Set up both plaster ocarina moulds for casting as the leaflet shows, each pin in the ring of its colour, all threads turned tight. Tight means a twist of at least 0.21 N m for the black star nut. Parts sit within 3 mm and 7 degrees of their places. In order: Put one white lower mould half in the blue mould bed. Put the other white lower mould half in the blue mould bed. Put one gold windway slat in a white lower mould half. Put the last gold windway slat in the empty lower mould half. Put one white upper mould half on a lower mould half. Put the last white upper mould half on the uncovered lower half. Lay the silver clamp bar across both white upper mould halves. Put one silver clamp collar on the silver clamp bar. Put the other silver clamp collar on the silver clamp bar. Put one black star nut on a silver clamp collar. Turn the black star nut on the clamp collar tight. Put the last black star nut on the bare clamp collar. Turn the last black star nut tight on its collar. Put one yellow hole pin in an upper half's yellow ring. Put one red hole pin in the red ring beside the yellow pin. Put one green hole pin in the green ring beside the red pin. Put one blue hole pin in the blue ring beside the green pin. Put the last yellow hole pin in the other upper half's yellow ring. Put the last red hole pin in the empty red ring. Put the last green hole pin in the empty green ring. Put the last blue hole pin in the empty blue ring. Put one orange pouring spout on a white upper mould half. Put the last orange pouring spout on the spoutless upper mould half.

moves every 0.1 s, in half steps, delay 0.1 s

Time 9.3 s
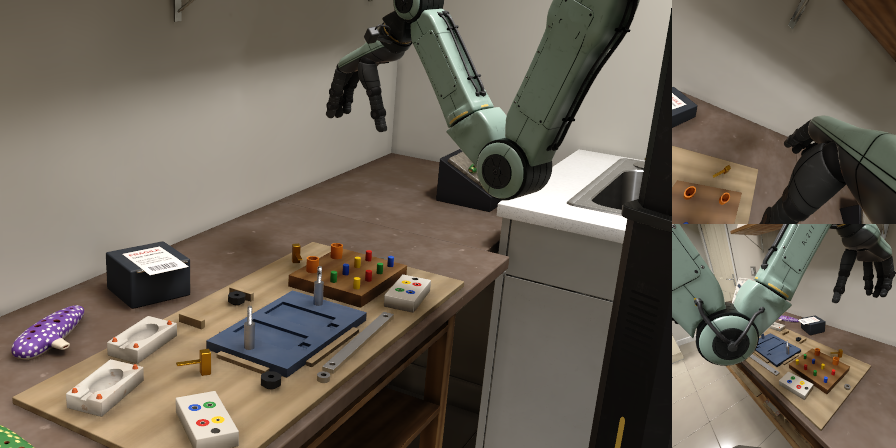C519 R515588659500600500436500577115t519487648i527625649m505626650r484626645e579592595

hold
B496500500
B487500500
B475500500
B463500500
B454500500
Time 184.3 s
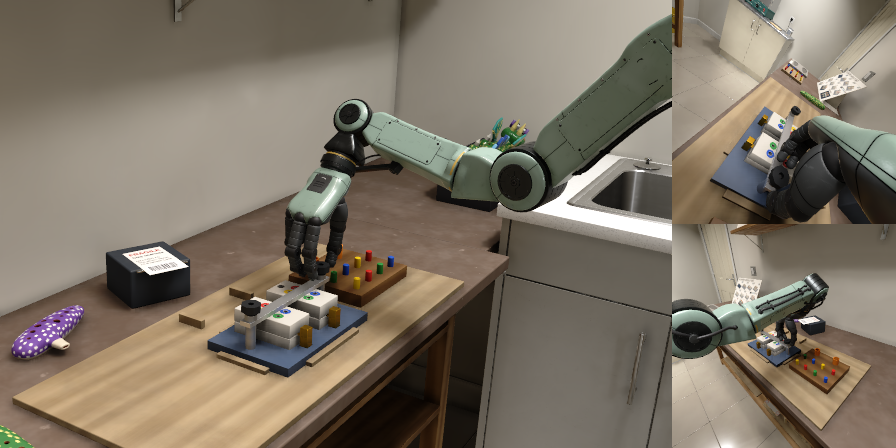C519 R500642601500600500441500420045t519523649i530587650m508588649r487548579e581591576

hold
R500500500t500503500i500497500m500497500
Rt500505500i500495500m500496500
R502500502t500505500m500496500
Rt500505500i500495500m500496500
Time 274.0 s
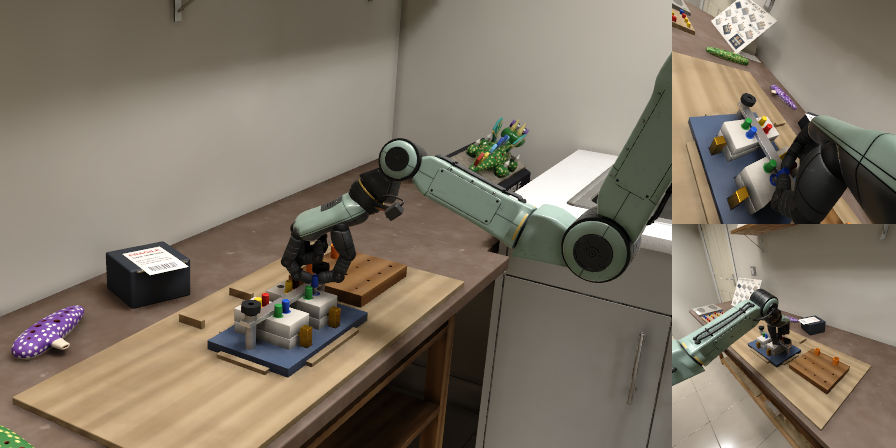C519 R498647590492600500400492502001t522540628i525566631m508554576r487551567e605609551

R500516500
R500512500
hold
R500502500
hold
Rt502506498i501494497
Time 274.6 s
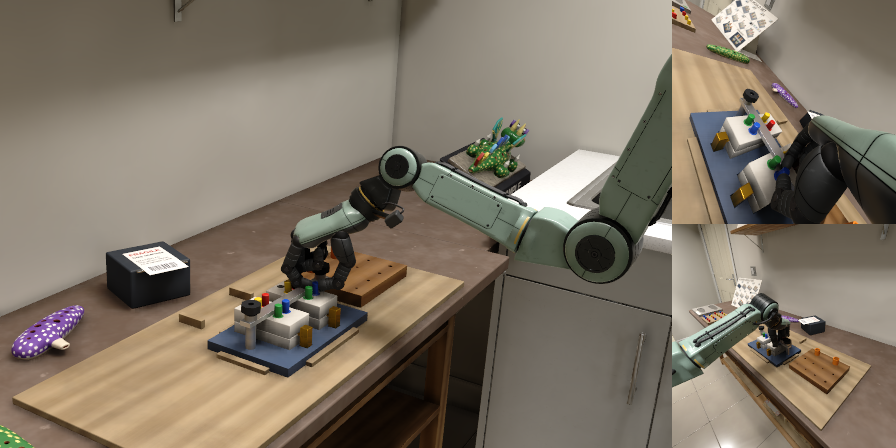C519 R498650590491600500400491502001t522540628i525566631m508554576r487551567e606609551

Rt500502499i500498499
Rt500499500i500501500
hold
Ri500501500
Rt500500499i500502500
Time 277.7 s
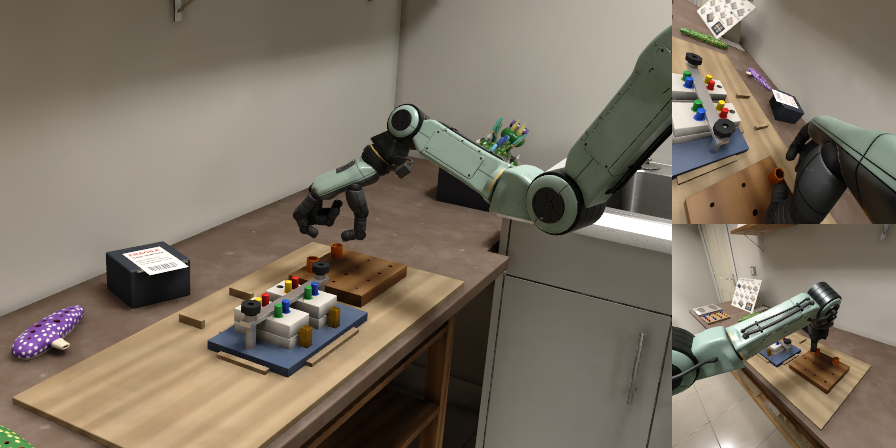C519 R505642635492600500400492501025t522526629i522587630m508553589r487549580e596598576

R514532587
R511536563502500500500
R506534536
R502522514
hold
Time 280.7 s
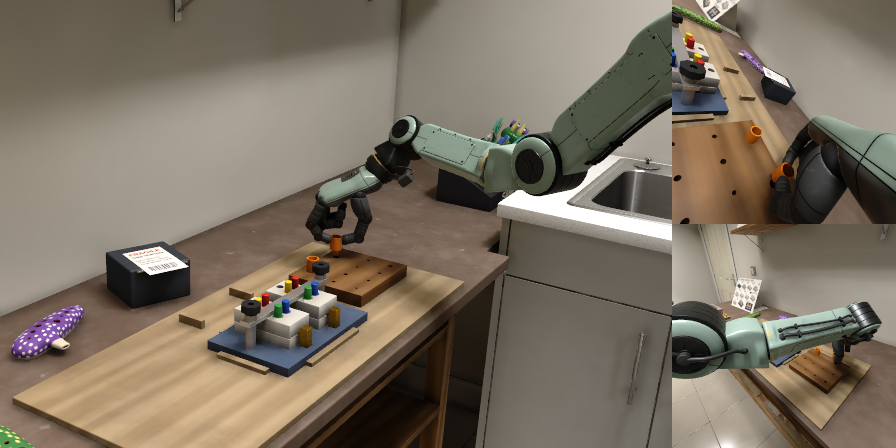C519 R507651653493600500400493497007t522536629i524572630m508553579r487550571e592589589

R465466421498468498500
R462472414498464498500
R462476412498464500500r500501499
R462482410498462500500
R462486410498462500500
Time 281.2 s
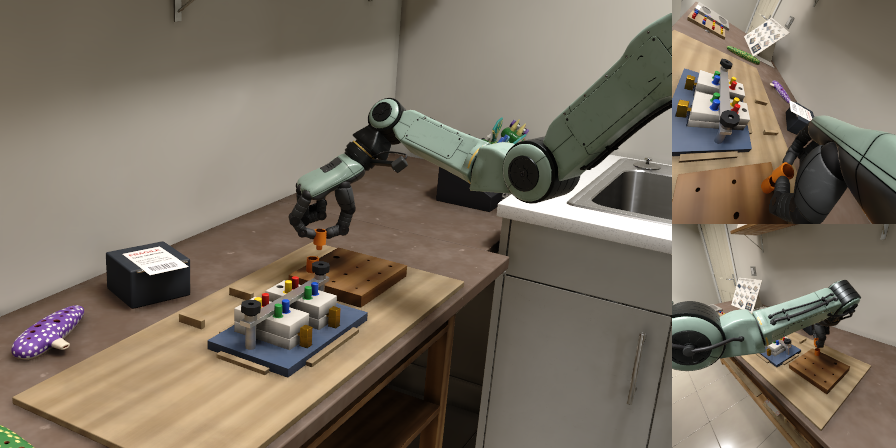C519 R498642631493600499406493468008t522536629i524572630m508554576r487551568e588590584

R459488408498462500500
R459492408500462500500
R462496410500462500500
R464502414498464498500
R470514431498472498500
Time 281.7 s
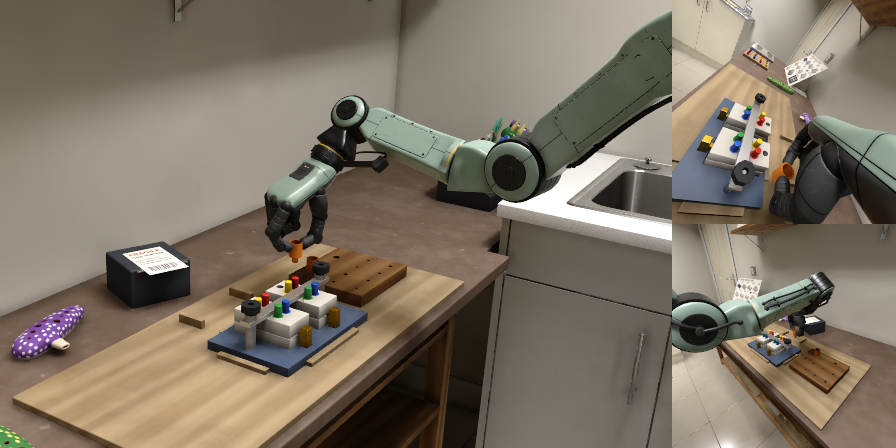C519 R487639606494600497423494436008t522536629i524572630m508554576r487552567e578587578

R479522454498482500500
R491524477498490502500
R497516494
R500512500
R500510502
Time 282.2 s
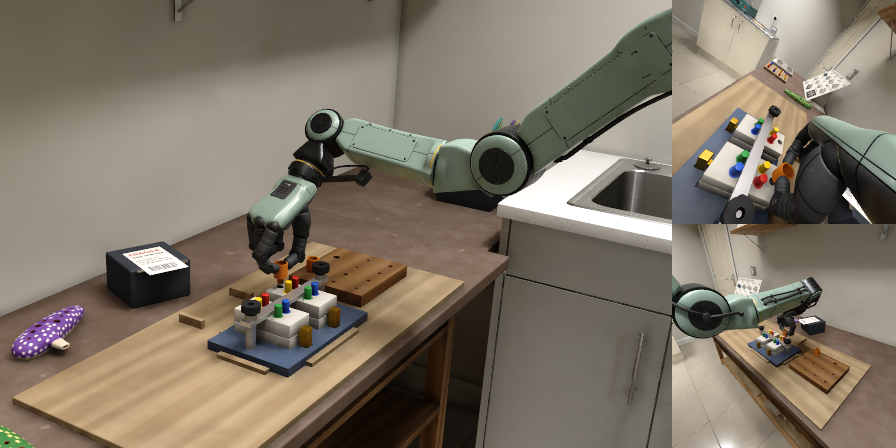C519 R483644595495600495435493425008t522536629i524572630m508554576r487552567e573584576

R500508500
R500508500
hold
hold
hold
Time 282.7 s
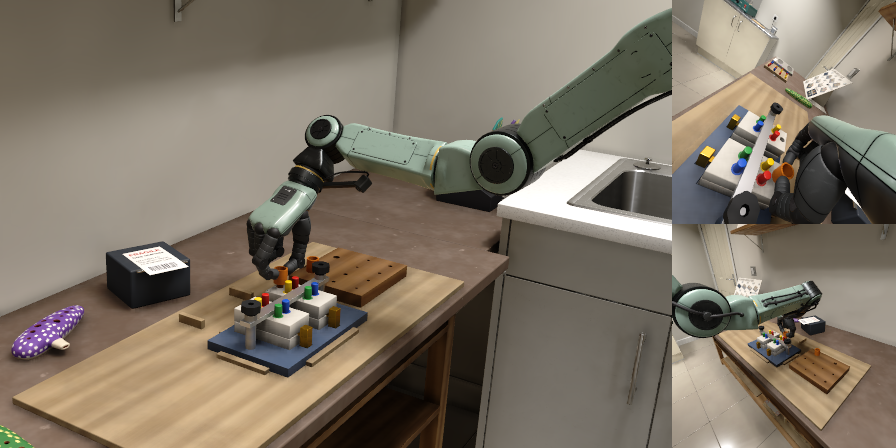C519 R483647595495600495434493425008t522536629i524572630m508554576r487552567e573584576

R500508500
R500516500
R500512500
hold
hold
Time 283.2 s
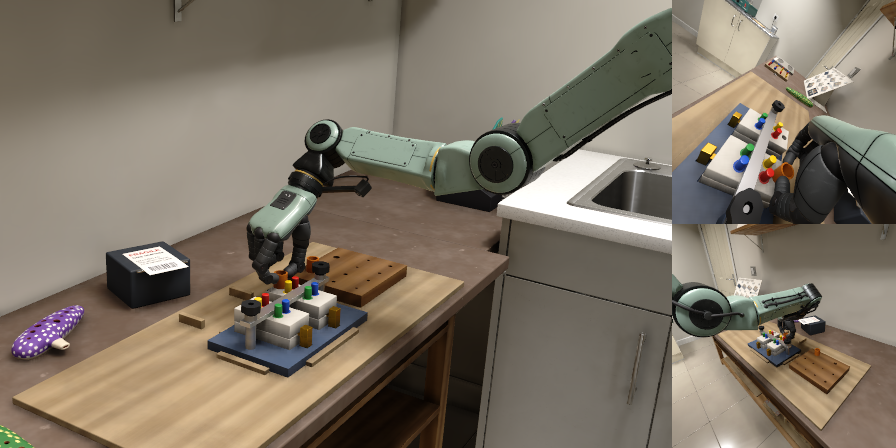C519 R483649595495600495434493425008t522536628i524573630m508554576r487552567e572584576

Rt501505498i501494498
Rt500502499i500498499
Rt500499500i500501500
hold
Rt500498500
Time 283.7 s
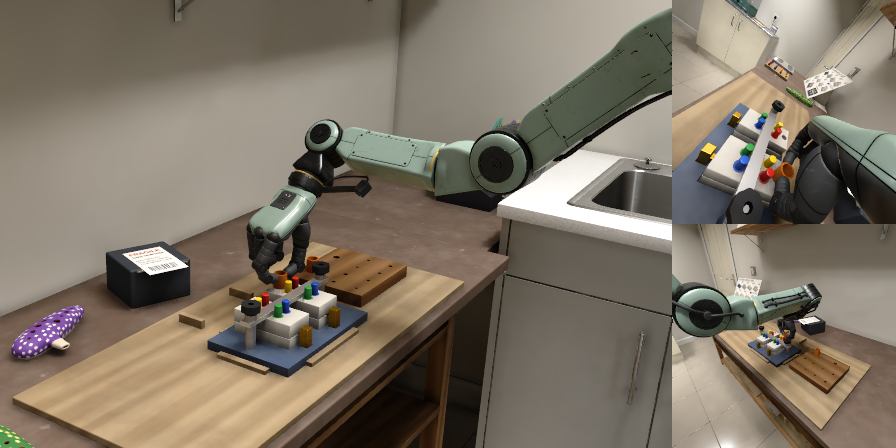C519 R483649595495600495434493425008t522536629i524574631m508554576r487552567e572584576

Ri500501500
Rt500496501i500503500
Rt500493500i499509499m500499504r500499503
Rt500491500i498511499m500499508r500499506
Rt500493501i499509500m500498509r500499506
Rt500497500m500500507r500499507
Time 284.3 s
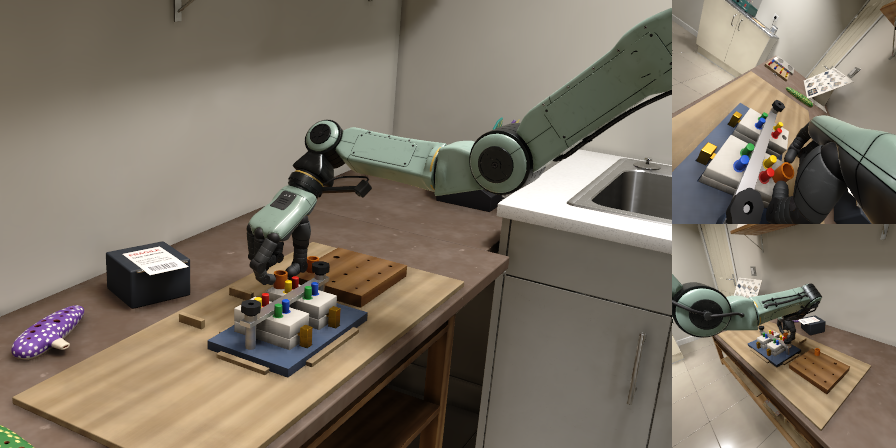C519 R483649595495600495434493425020t522528629i523582630m508553580r487551570e572584576

Rm500500505r500499506
R500498500t500501499m500501504r500498505
R500488500r500499503
R502476504500502498500
R509466523500508498500
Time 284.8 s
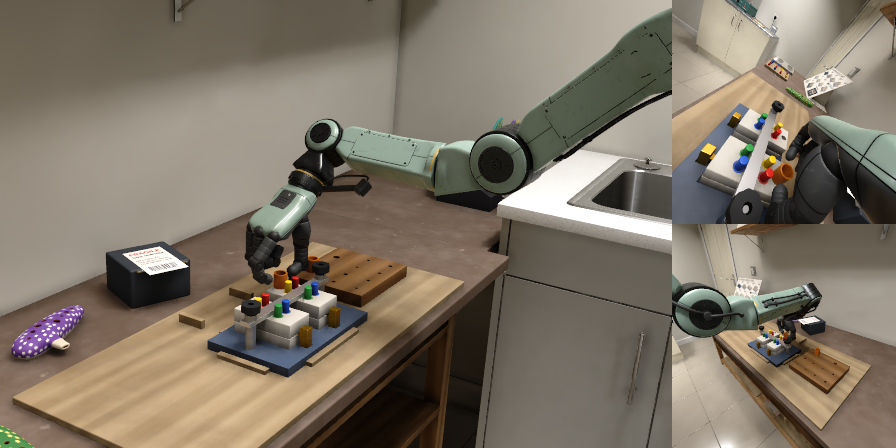C519 R483648595495600495434493425025t522525629i523587630m508553589r487548579e573584576

R516462549500518500500
R526474573500526500500
R532490591500532500500
R533506599500536500500
R533518597500536500500
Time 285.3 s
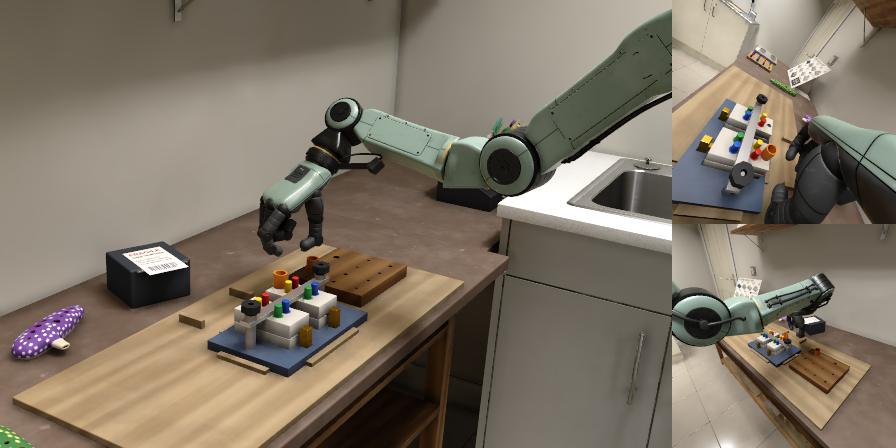C519 R488640610494600496421493439025t522526629i523587630m508553589r487549580e578586580

R530532591500532500500
R528540583502530500500
R521542560502522500500
R512538533502512500500
R503522512
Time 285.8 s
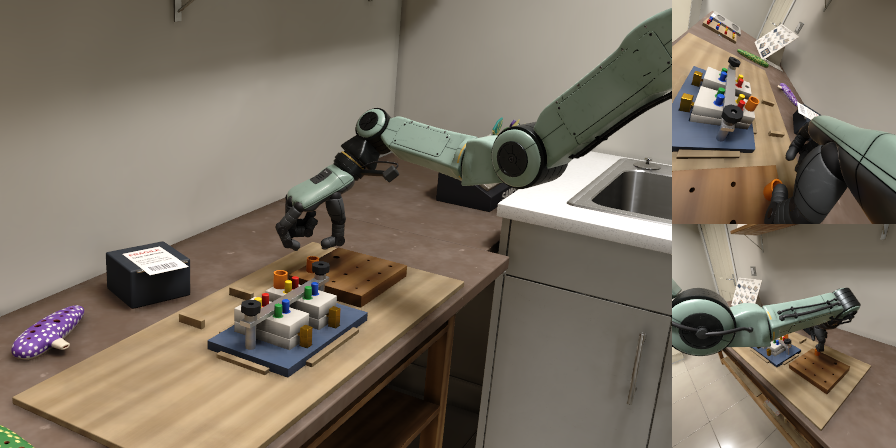C519 R496649633494600497407493464025t522526629i523587630m508553589r487549580e584585588

hold
hold
R500500500
hold
hold
hold
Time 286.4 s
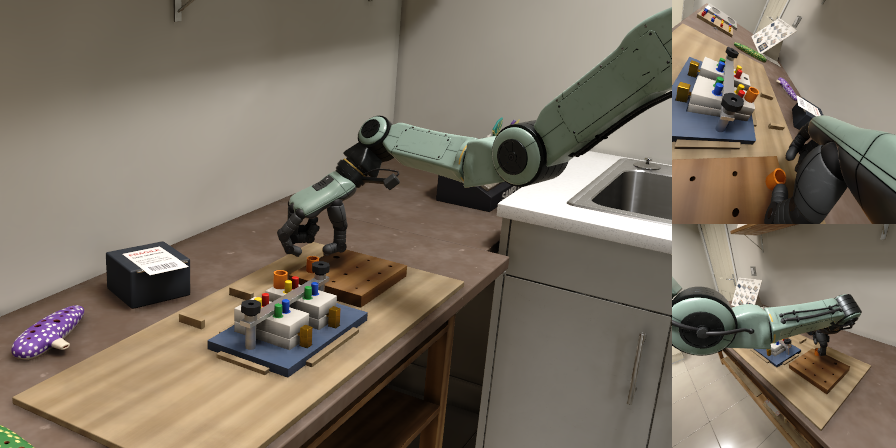C519 R496652635494600498406493466025t522526629i523587630m508553589r487549580e584584589

R500510500t500503500i500496500
R500520500t500505500i500495500
R500524500i500495500
R500522500t500503500i500495500
R500512500t500502500i500495500
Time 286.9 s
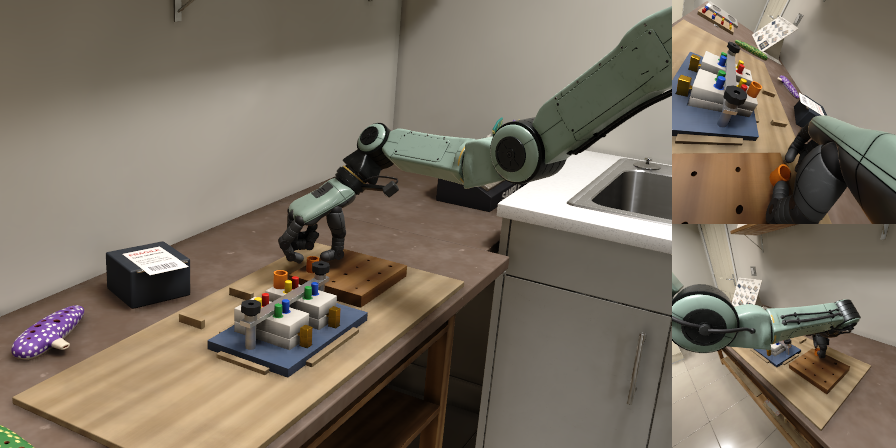C519 R496656635494600498406493466018t522530629i523582630m508553589r487549580e583584589

R500502500500500502500t500502500i500495500
Rt500503500i500495500
Rt500503500i500495500
Rt500504500i501495500
Rt500504500i501495500
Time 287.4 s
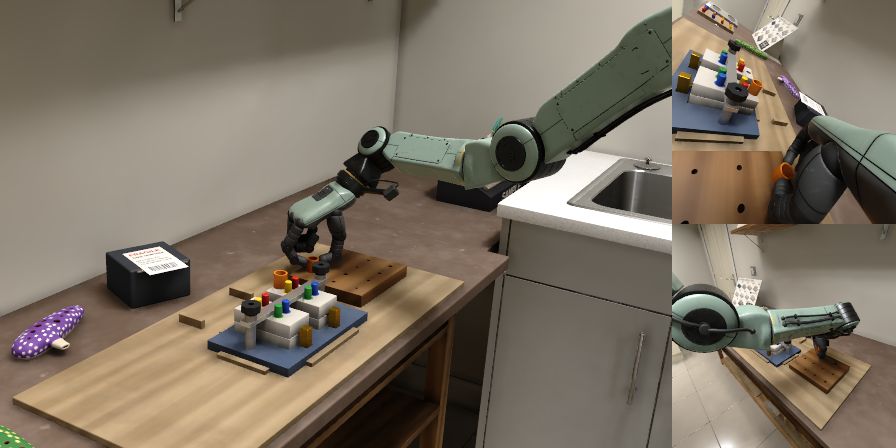C519 R496657635493600498406493466011t522534629i524574631m508553589r487549580e583583590

Rt500501499i500498499r500500499
Rt501504498i501495497m500500496r500500497
Rt501507496i501493495r500500496
Rm500500496
Rt500508497i501492497m500500496r500500497
